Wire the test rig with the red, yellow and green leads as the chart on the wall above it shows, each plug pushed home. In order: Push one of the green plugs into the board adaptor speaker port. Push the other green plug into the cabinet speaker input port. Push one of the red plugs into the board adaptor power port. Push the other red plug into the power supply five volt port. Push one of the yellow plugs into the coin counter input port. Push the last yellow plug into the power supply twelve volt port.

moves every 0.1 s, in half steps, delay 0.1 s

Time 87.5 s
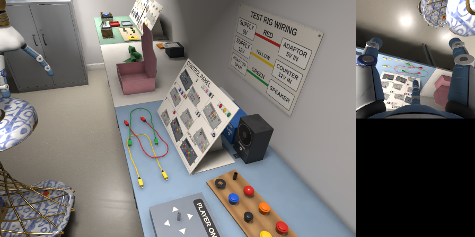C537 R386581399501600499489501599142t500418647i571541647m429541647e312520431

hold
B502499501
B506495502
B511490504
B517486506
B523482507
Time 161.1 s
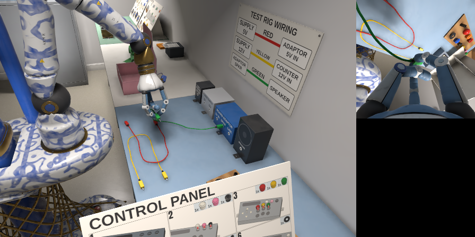C537 R485624420524590464550457425015t500524613i511499642m488500642e409521415

R588508477499446497500
R589524479499446497500
R591530477499448497500
R592532478501446496500
R592532478502446497500
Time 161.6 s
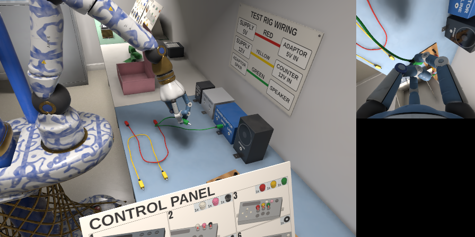C537 R509626414539590480580456459015t500524613i510499642m488500642e420523414

R593532476502446497500
R596534476501446496500
R595534477501446496500
R592534478502448497500
R591538477502452497500e576574399
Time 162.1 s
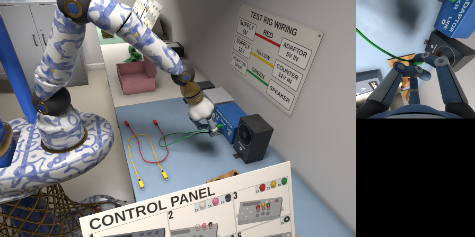C537 R535635409546589501589454504015t500524613i510499642m488500642e441532401

R579548476502466497500e568576418
R565554476502480497500e558570447
R544552481501490498500
R529544486
R513524495
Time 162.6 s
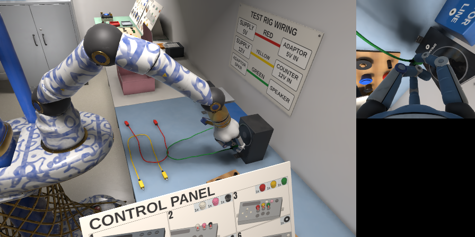C537 R555647402544589514584454528015t500524613i510499642m488500642e458550383

R503508499
hold
hold
hold
hold
hold
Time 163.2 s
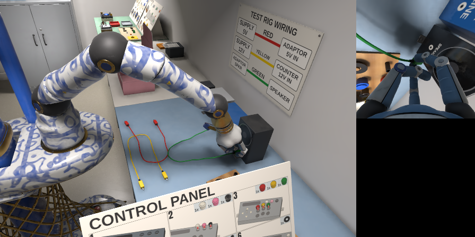C537 R557650401544588515584453528015t500524613i510499642m488500642e460553383

hold
R497506512501502498500
R494512523
R493516529501500498500
R493516529503500499500
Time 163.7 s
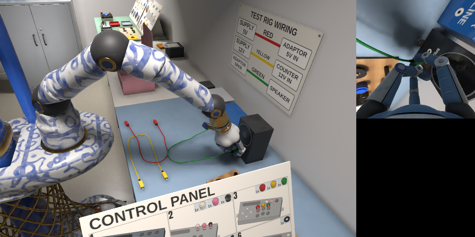C537 R556652405545588515584452527015t500524613i510499642m488500642e461553384

R492514526503502499500
R493512522501502498500
R497506512
hold
hold
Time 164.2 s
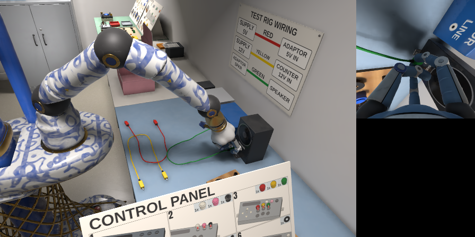C537 R555655410547587516583451526015t500524613i510499642m488500642e462552388

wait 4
R502500501
R505502503
R508504503
R509504501
R507502500
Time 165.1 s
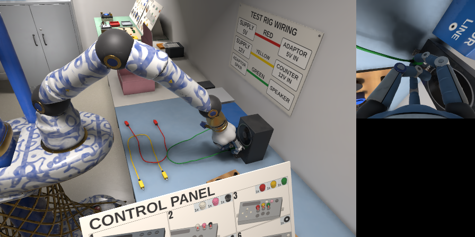C537 R556656410546587516583451526015t500524613i510499642m488500642e463553388

R506500502
R506500502
R506500502
R508500503
R509500504
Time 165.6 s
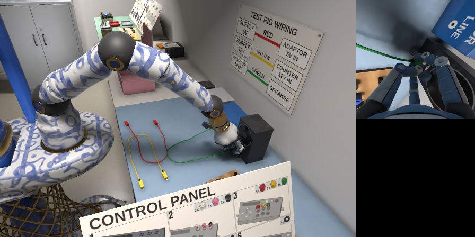C537 R557656411546587516583451526015t500524613i510499642m488500642e464555388

R509500504
R511500502
R509500504
R511500505
R512502503
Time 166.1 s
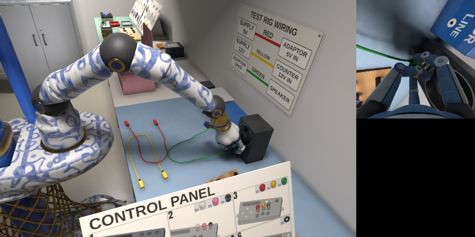C537 R559656411546587516583451526015t500524613i510498641m488498642e465556389

R514502505
R513502506
R514502507
R515502506
R514502505
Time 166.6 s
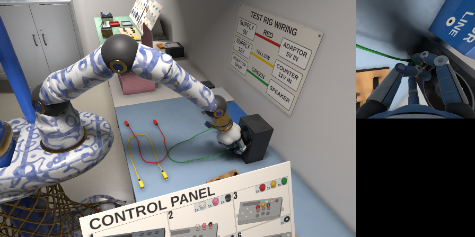C537 R560656412546587516583451526016t500524613i510496640m487496641e466557389

R509500504
Rt500499497
Rt500499495
Rt500499494
Rt500500502
Rt500501505
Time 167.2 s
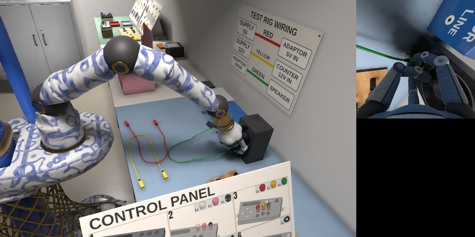C537 R561656412546587516583451526015t500523608i510496640m487496641e466558389

Rt500501503
R504500501
R498500499t500500499
R496502499
Rt500500502
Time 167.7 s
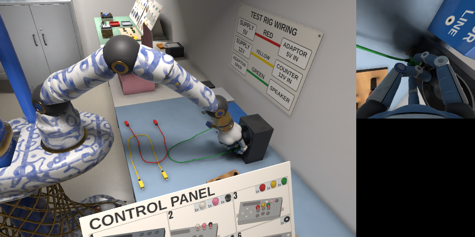C537 R561656412546587516583451526015t500524611i510498641m487497641e466557389

R500500500i475500485m526499485
R500500500t500500503
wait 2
Ri511507499m491506498
Rt500500499i511506498m490506498
Ri511506498m489506498
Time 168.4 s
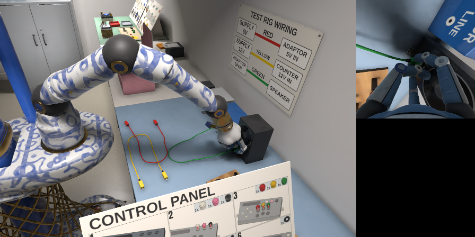C537 R561656412546587516583451526016t500524614i511500640m487499641e466557389

Ri511507502m489507501
Ri503505506m498506505
Ri497503505m505504505
Rt500500501i489501503m507502504
Ri484502501m504500502
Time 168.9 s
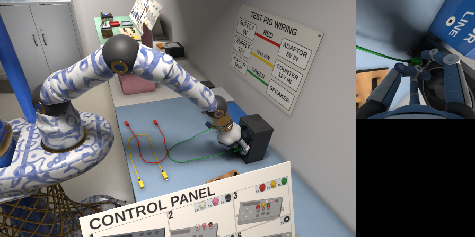C537 R561656412546587516583451526033t500524613i523508644m477509643e466557389

Rt500500501i484503501
Ri491505503
Ri502506503
Ri512506501
Ri513509501m498503501
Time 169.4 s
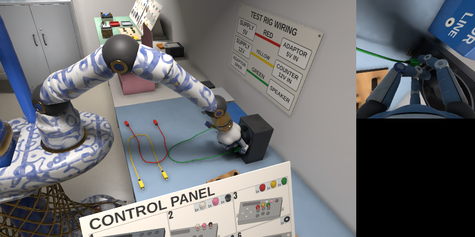C537 R560656412547587516583451526023t500524614i509509647m480509645e465557389

Ri512510499
Ri512513500
Ri513517501
Ri513519503
Ri509520504
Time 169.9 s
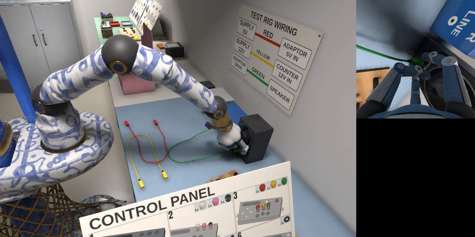C537 R560657411546587516583451526032t500524614i520512645m479512646e465557389

Ri502518503
Ri495516503
Ri492515502
Ri491515501
Ri494518501
